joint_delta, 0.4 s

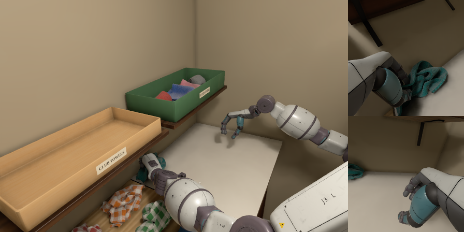R joints 12 18 2 110 26 -68 28, 649 -258 905, 18 40 -90, 96 -25 8, 44, tips 21 26 153, 30 90 155, 6 90 154. L joints 40 25 -44 63 -71 -2 112, 890 157 826, 63 -23 -74, -69 25 -67, 15, tips 22 -43 151, 29 -76 153, 6 -80 153. Torso joints 569. Base. Camera 200 774 1518, 57 -71 -41, -79 -61 -5

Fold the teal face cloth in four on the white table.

R500500500500500500500501t500500500i500500500m500499500 L525522440508548461504514t499511502i501491501m500496501 B500500500
